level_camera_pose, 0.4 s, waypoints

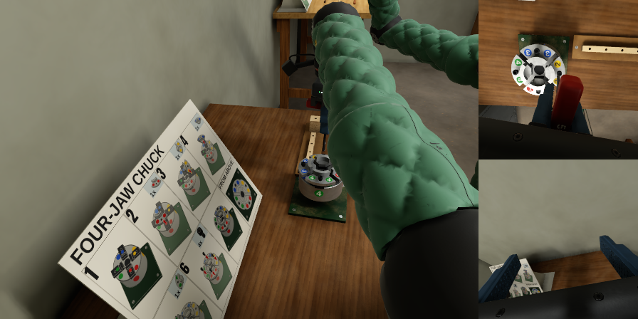R 176 108 997, -94 29 -15, -3 37 93, 110. L 161 407 627, 0 100 -1, 44 0 90, 15. Camera 1416, -5 61 79, 100 8 0
R544527499406529485497537593110 L540602407500600499544500590015

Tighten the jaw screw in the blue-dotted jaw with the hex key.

L538600405500600500461500592000
